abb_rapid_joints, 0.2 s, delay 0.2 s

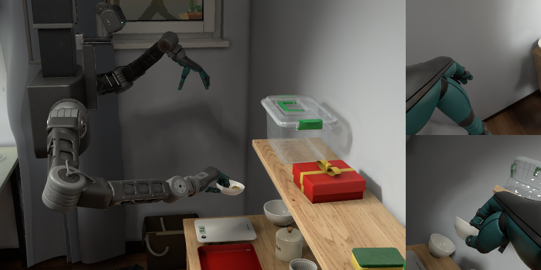R joints -2 78 -20 117 -148 -6 -144, 534 -276 252, 57 41 -71, 58 41 70, 0, tips 15 39 123, 21 54 124, 4 52 124, -12 55 121. L joints 62 65 -30 116 68 -97 36, 509 336 451, 0 0 -100, -100 0 0, 96, tips 15 12 123, 21 -106 124, 4 -106 125, -13 -107 122. Torso joints 414. Base. Camera 287 -1911 1027, 11 94 -33, 99 -12 0
T_ROB_R: MoveAbsJ [-1.9,78.0,-19.9,117.2,-147.9,-6.1,-143.7], vmax, fine, tool0;
T_ROB_R: g_MoveTo 0.0;
T_ROB_R: Set_thumb [15.2,38.5,123.4];
T_ROB_R: Set_index [21.1,53.6,124.1];
T_ROB_R: Set_middle [3.7,51.6,124.1];
T_ROB_R: Set_ring [-12.4,54.6,120.6];
T_ROB_L: MoveAbsJ [61.7,65.0,-29.9,116.2,68.3,-97.3,36.5], vmax, fine, tool0;
T_ROB_L: g_MoveTo 96.0;
T_ROB_L: Set_thumb [15.1,12.0,123.1];
T_ROB_L: Set_index [21.1,-105.7,124.2];
T_ROB_L: Set_middle [4.0,-106.2,125.3];
T_ROB_L: Set_ring [-12.5,-106.9,121.5];
Set_torso [414.1];
Set_base [0.0,0.0,0.0];

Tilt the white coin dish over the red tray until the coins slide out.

T_ROB_R: MoveAbsJ [-1.7,78.2,-19.8,117.3,-148.5,-6.0,-142.8], vmax, fine, tool0;
T_ROB_R: Set_thumb [12.5,49.1,119.5];
T_ROB_R: Set_index [20.6,45.5,120.6];
T_ROB_R: Set_middle [3.8,50.6,123.5];
T_ROB_R: Set_ring [-12.0,51.1,118.9];
T_ROB_L: MoveAbsJ [62.1,64.7,-30.0,115.9,68.3,-97.6,36.3], vmax, fine, tool0;
Set_torso [367.2];
